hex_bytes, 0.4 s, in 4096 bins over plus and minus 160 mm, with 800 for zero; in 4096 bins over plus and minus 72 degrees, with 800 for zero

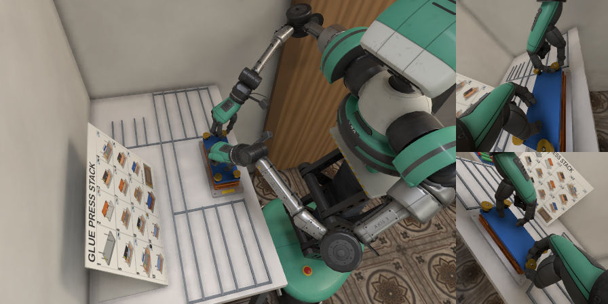R 41 869 773, 0 100 -1, -81 -1 -58, 15, tips 13 31 123, 24 59 124, 6 63 124, -10 43 56, -22 42 51. L 32 873 639, -8 99 8, 75 11 -65, 37, tips 15 -21 124, 23 -72 125, 6 -73 125, -10 -40 66, -22 -39 60. Base. Camera 948, 5 78 62, 100 -6 0

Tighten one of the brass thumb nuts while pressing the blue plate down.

80180A7FA7F08008A8FE780B7F380680380F8088008008008008008008008008007FE7F7801800800800A2180080D802800800800800800800800800800800800800800800800
